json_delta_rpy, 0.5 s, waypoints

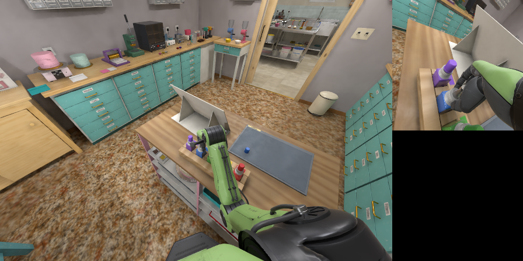R 520 -176 115, 0 0 -100, 100 -9 0, 16, tips 11 24 125, 19 65 126, 7 45 69, -11 41 62. Base. Head -17 46. Camera 127 -24 666, 66 -21 -72, -30 -95 0

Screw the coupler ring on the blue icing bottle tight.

{"arm": {"position": {"x": -0.1, "y": -0.1, "z": 0.5}, "rotation": {"roll": -0.1, "pitch": 0.0, "yaw": -0.1}, "grip": 0.24, "thumb": {"thumb_x": 5.7, "thumb_y": -4.4, "thumb_z": -0.2}, "index": {"index_x": -4.3, "index_y": 5.8, "index_z": 0.2}, "middle": {"middle_x": 0.0, "middle_y": 0.0, "middle_z": -0.8}, "ring": {"ring_x": 0.0, "ring_y": 0.0, "ring_z": 0.1}}}
